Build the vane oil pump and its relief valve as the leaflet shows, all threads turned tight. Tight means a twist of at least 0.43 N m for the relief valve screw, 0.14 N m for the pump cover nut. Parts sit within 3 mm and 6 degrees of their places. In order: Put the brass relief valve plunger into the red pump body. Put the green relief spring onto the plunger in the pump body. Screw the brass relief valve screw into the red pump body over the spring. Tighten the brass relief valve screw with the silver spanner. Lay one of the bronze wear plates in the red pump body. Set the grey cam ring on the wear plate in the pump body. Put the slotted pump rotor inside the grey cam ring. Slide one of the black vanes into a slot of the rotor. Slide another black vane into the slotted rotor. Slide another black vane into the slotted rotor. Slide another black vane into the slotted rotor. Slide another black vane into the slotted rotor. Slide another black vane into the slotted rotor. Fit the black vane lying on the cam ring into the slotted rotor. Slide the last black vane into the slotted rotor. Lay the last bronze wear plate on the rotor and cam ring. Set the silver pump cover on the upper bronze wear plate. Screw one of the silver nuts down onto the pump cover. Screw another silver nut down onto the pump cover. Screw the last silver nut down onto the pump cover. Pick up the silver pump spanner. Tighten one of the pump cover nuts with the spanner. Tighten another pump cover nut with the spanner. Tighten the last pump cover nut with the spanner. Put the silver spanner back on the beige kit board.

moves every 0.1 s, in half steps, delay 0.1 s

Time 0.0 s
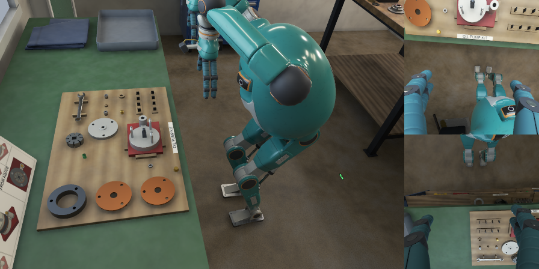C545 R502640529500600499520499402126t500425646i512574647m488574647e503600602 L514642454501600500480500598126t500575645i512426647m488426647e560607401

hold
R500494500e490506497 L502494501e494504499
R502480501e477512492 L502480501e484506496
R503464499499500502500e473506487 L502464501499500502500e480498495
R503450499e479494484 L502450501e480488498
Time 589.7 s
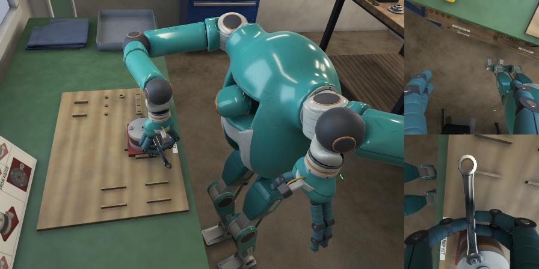C545 R480687418498600501408499460008t500486629i512511630m488511630e456636487 L560641337500600500457500590126t500575645i512426647m488426647e634595335

hold
R494500499500512500500
R487500496500522500500
R483500495500526500500
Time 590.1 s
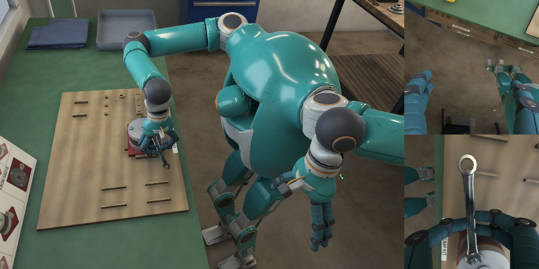C545 R478687417498600501405499468008t500486629i512511630m488511630e456636487 L560641337500600500457500590126t500575645i512426647m488426647e634595335

R483500495500526500500
R483498497500528500500
R483498497500526500500
R489500498500516500500
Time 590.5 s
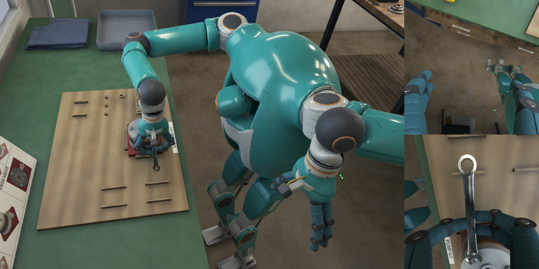C545 R475687416499600501401499487008t500486629i512511630m488511630e456636487 L560641337500600500457500590126t500575645i512426647m488426647e634595335

hold
hold
hold
R492498499500510500500
R486498500500522500500
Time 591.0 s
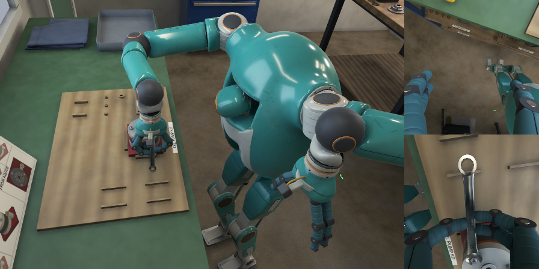C545 R474687416499600501401499490008t500486629i512511630m488511630e456636487 L560641337500600500457500590126t500575645i512426647m488426647e634595335

R482500501500526500500
R482502501500526500500
R482500501500526500500e499494504
R484500501500526500500
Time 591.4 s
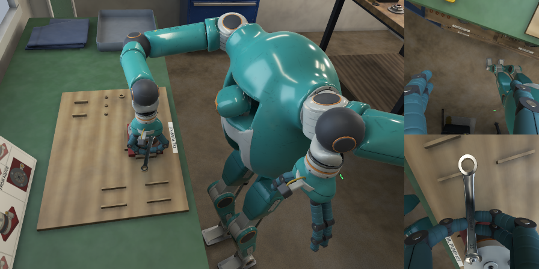C545 R470687416499600501400499509008t500486629i512511630m488511630e456636488 L560641337500600500457500590126t500575645i512426647m488426647e634595335

R490500502500516500500
hold
R500498500i500492497
hold
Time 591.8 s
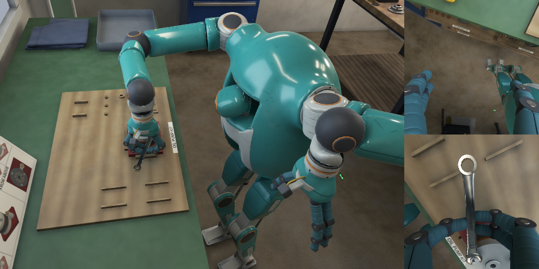C545 R469687416499600502402499518008t500486629i512511630m488511630e456636488 L560641337500600500457500590126t500575645i512426647m488426647e634595335

R500500500500502500500
R494500501500512500500
R486500502500522500500
R483500505500526500500
R483500505500526500500
